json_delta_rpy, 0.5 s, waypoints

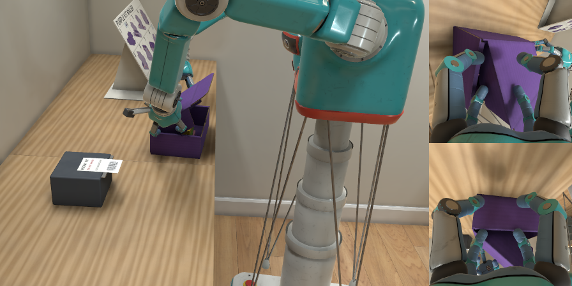R 452 -129 861, -11 51 -85, -81 45 37, 62, tips 0 -37 123, 38 0 123, 0 38 123, -38 0 122. L 446 101 901, 11 -76 -64, 87 -24 42, 61, tips 0 38 123, 38 0 124, 0 -37 123, -37 0 123. Base. Camera 209 1267 1433, 8 -89 -45, -99 -12 6

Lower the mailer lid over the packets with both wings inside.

{"right": {"position": {"x": -1.2, "y": -1.9, "z": -10.9}, "rotation": {"roll": -1.8, "pitch": 0.2, "yaw": -0.9}, "grip": 0.47, "thumb": {"thumb_x": 0.0, "thumb_y": -0.2, "thumb_z": 0.0}, "index": {"index_x": 0.3, "index_y": 0.0, "index_z": 0.0}, "middle": {"middle_x": 0.0, "middle_y": -2.8, "middle_z": 1.3}, "ring": {"ring_x": 24.0, "ring_y": 0.0, "ring_z": -7.0}}, "left": {"position": {"x": 6.2, "y": 2.3, "z": -20.3}, "rotation": {"roll": -1.3, "pitch": 4.1, "yaw": -2.4}, "grip": 0.48, "thumb": {"thumb_x": 0.0, "thumb_y": 0.4, "thumb_z": 0.5}, "index": {"index_x": -0.2, "index_y": 0.0, "index_z": 0.2}, "middle": {"middle_x": 0.0, "middle_y": 0.1, "middle_z": 0.8}, "ring": {"ring_x": 2.1, "ring_y": 0.0, "ring_z": 0.3}}}
